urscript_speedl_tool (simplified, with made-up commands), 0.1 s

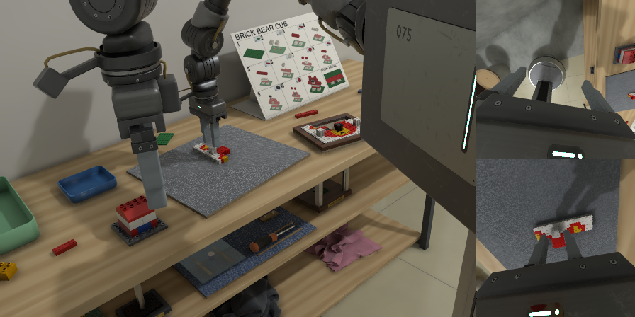R -118 533 1117, 0 100 -1, -63 1 78, 32. L -126 263 474, 0 100 0, -24 0 97, 110. Base. Camera 594, -4 47 88, 100 8 0

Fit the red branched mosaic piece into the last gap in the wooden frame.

right: speedl(in_tool([0.001, 0.001, 0.062, -0.04, 0.01, -0.04]), a=5)
right: rq_move(182)
left: speedl(in_tool([0.000, 0.000, 0.000, 0.00, 0.00, 0.00]), a=5)
left: rq_move(0)
set_base([0.000, 0.000, 0.00])
